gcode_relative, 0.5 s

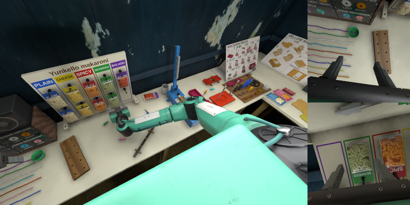R 684 -21 107, 98 2 -18, -2 100 1, 72. L 472 419 233, 34 0 -94, 0 -100 0, 73. Base. Camera 136 -18 747, 57 -28 -77, -43 -90 1

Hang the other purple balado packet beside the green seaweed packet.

T1 G91 G1 X-37.8 Y-35.5 Z4.7 A12.8 B10.6 C-0.8 S92.0
